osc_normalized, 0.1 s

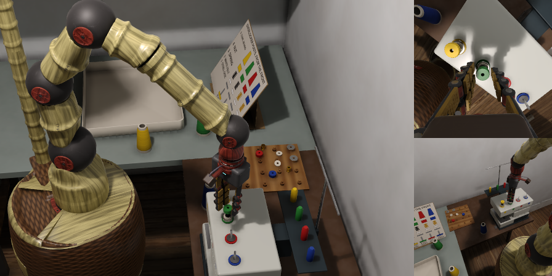R 369 -275 274, 0 1 -100, 37 -93 -1, 32. Base. Camera -168 -1185 1521, 33 65 -69, 89 -46 0

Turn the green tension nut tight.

[0.002, -0.002, -0.003, 0.000, 0.000, 0.000, 0.72, 0.000, 0.000, 0.000]
